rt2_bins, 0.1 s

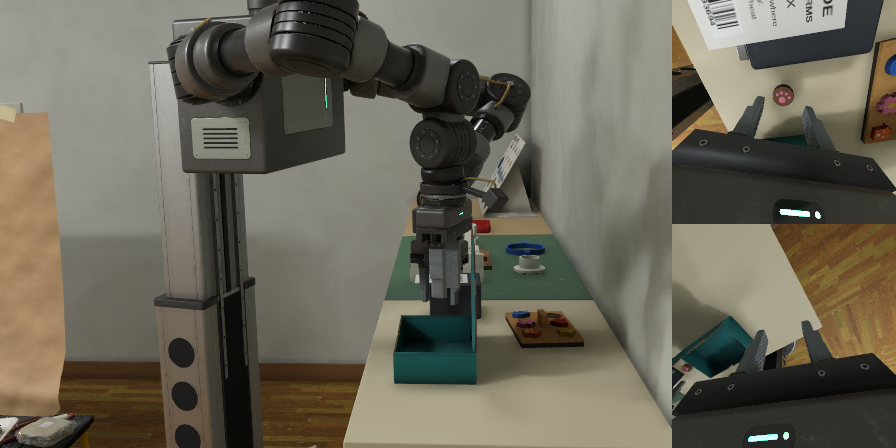R 479 -289 222, 0 1 -100, -7 -100 -1, 48. L 325 194 65, -1 0 -100, 100 -9 0, 53. Base. Camera 818 -1455 534, -40 90 -18, 92 39 -4

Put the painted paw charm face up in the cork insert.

0 128 128 128 128 128 128 143 128 128 127 128 128 129 131 128 128 128
